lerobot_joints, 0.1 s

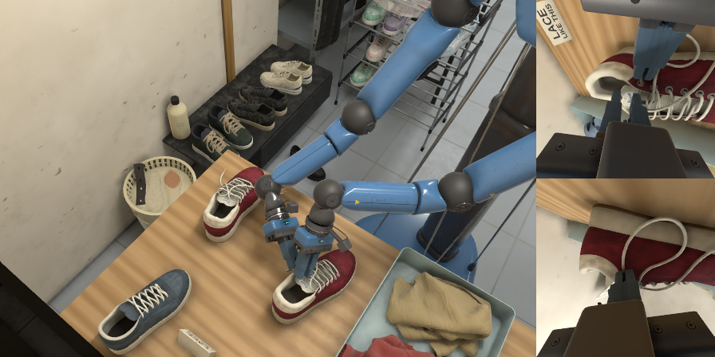R joints 5 33 38 76 -75 45, 657 -56 898, 26 92 -30, -88 9 -47, 2. L joints -32 34 64 -32 -82 -64, 663 -11 934, 50 30 -81, -87 18 -47, 16. Torso joints 720. Base. Camera 1045 342 2039, -35 -47 -81, -82 57 2
{"right_j1.pos": 4.9, "right_j2.pos": 33.5, "right_j3.pos": 38.1, "right_j4.pos": 76.4, "right_j5.pos": -74.6, "right_j6.pos": 45.2, "right_grip.pos": 2, "left_j1.pos": -31.9, "left_j2.pos": 34.4, "left_j3.pos": 64.0, "left_j4.pos": -31.5, "left_j5.pos": -81.7, "left_j6.pos": -63.9, "left_grip.pos": 17, "t1.pos": 719.9, "forward.pos": 0.0, "left.pos": 0.0, "turn_left.pos": 0.0}

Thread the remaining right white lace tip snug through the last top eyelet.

{"right_j1.pos": 5.0, "right_j2.pos": 33.6, "right_j3.pos": 37.9, "right_j4.pos": 76.4, "right_j5.pos": -74.6, "right_j6.pos": 45.1, "right_grip.pos": 0, "left_j1.pos": -32.6, "left_j2.pos": 32.5, "left_j3.pos": 65.9, "left_j4.pos": -31.7, "left_j5.pos": -82.0, "left_j6.pos": -63.3, "left_grip.pos": 17, "t1.pos": 720.0, "forward.pos": 0.0, "left.pos": -0.1, "turn_left.pos": 0.0}
